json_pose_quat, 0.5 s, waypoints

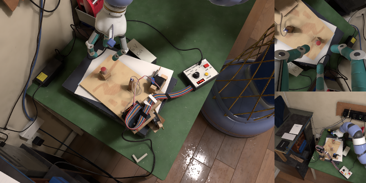R 852 -6 949, 33 12 -94, 71 -68 16, 55, tips 0 -35 147, 31 18 147, -31 18 147. Camera 836 394 1491, -8 -40 -91, -97 24 -2
{"arm": {"position": [0.852, -0.006, 0.949], "rotation": [0.010, 0.900, 0.398, 0.176], "gripper": 0.055, "thumb": [0.000, -0.035, 0.147], "index": [0.031, 0.018, 0.147], "middle": [-0.031, 0.018, 0.147]}}

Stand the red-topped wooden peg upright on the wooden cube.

{"arm": {"position": [0.852, -0.006, 0.955], "rotation": [0.011, 0.900, 0.398, 0.175], "index": [0.031, 0.018, 0.146]}}
